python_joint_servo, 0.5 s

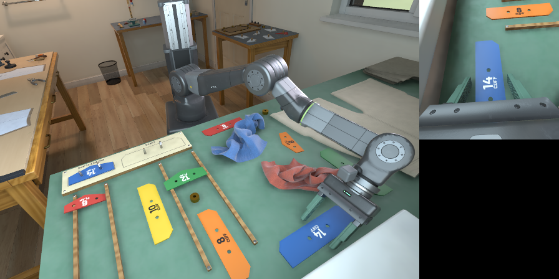R joints -32 80 20 -41 92 -73, 786 225 796, 21 -64 -74, -95 -31 0, 72. Torso joints 323. Base. Camera 1024 -43 1302, -78 10 -61, 18 98 -8
arm.servo_j([-0.559, 1.390, 0.343, -0.708, 1.607, -1.278])
arm.gripper.move(0.072)
torso.move(0.323)
base.move(0.000, 0.000, 0.000)

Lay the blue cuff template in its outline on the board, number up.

arm.servo_j([-0.560, 1.378, 0.345, -0.708, 1.616, -1.285])
arm.gripper.move(0.049)
